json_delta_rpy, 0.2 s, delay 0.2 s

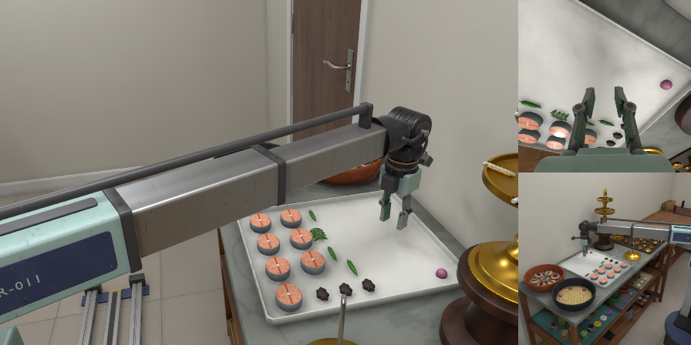R 398 -838 73, 0 0 -100, -88 -47 0, 33. Base. Camera -326 -384 647, 86 -17 -48, -21 -98 -3

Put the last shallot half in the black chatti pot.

{"arm": {"position": {"x": -38.1, "y": -15.7, "z": -4.1}, "rotation": {"roll": -0.4, "pitch": 0.0, "yaw": 0.3}}}
